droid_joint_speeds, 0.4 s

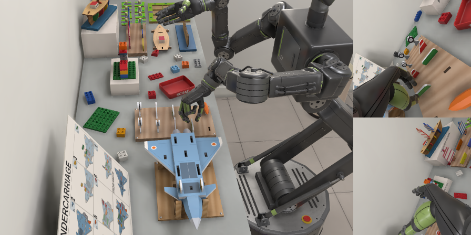R joints 37 26 5 135 31 -91 124, 507 -233 344, 73 68 2, 63 -66 -40, 96, tips 15 -12 123, 21 106 124, 4 106 125, -13 107 122, -28 104 102. L joints 102 18 -113 112 -125 86 -92, 467 69 63, 3 35 -94, -100 9 0, 20, tips 15 -29 124, 24 -64 126, 6 -64 125, -10 -40 66, -21 -39 60. Torso joints 328. Base. Camera 743 1230 1081, -14 -75 -65, -99 17 2

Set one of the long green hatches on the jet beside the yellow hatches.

[0.00, 0.00, 0.00, 0.00, 0.00, 0.00, 0.00, 0.00, 0.000, 0.000, 0.000, 0.000, 0.000, 0.000, 0.000, 0.000, 0.000, 0.000, 0.000, 0.000, 0.000, 0.000, 0.000, -0.08, -0.03, -0.06, -0.03, -0.09, -0.03, 0.04, 0.80, 0.000, 0.000, 0.000, 0.000, 0.000, 0.000, 0.000, 0.000, 0.000, 0.000, 0.000, 0.000, 0.000, 0.000, 0.000, 0.000, 0.000, 0.000, 0.000]
